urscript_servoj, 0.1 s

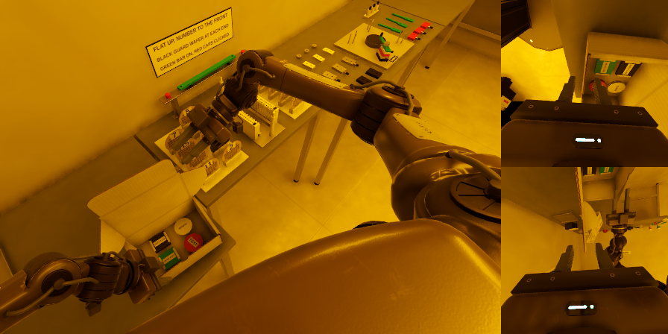R joints 58 39 -62 73 -68 36 21, 524 -58 302, -15 89 -44, -99 -16 1, 42. L joints 51 54 -95 112 -43 -22 51, 337 112 97, 6 -33 -94, 99 16 0, 35. Torso joints 898. Base. Camera 118 -34 797, 48 -26 -83, -47 -88 0
servoj([1.0080, 0.6783, -1.0827, 1.2716, -1.1904, 0.6235, 0.3580]) # right
rq_move(158) # right
servoj([0.8936, 0.9388, -1.6555, 1.9485, -0.7523, -0.3915, 0.8816]) # left
rq_move(174) # left
set_torso([0.898])
set_base([0.000, 0.000, 0.0000])

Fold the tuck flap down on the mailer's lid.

servoj([0.9757, 0.6460, -1.0741, 1.2875, -1.1488, 0.5783, 0.3878]) # right
servoj([0.8689, 0.9071, -1.6640, 1.8990, -0.7179, -0.3929, 0.8519]) # left
set_base([0.000, 0.000, -0.0003])
